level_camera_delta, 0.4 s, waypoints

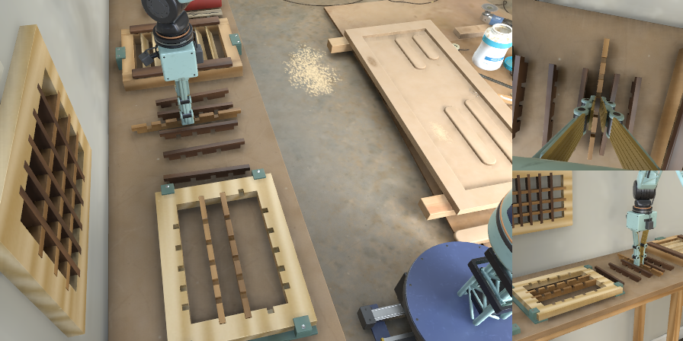R -185 790 851, 0 100 0, -25 0 97, 11. Camera 825, 1 77 64, 100 -1 0

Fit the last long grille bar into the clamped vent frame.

R500491499500500500489
